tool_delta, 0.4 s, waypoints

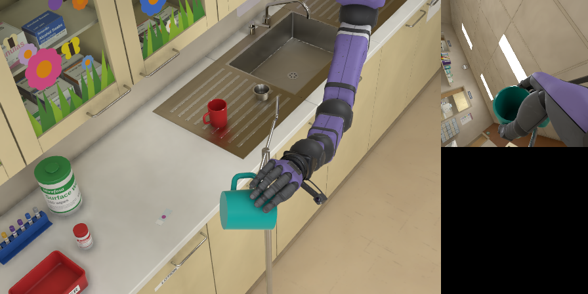R 10 902 731, -72 14 -68, 23 -87 -43, 71, tips 15 3 123, 22 93 122, 4 86 124, -12 85 120, -28 87 105. Base. Camera 1703, -5 70 71, 100 7 0

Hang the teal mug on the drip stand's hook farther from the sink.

R519436490512487492485t499539492i500488502m500487498r500497500l500500500 B500500500
